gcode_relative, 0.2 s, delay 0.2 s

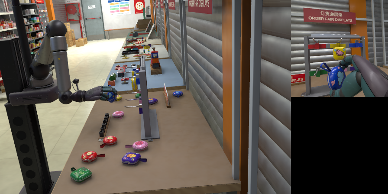R 495 -209 168, 74 44 -50, 67 -47 58, 63, tips 15 6 125, 23 84 125, 6 84 125, -10 43 56, -22 41 51. Base. Camera 702 -1714 617, -1 95 -30, 100 -1 -9

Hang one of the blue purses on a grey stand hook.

G91 G1 X8.3 Y-33.2 Z15.7 A10.3 B0.1 C-10.8 S47.5
M100 (thumb) 0.1 -1.1 -0.1
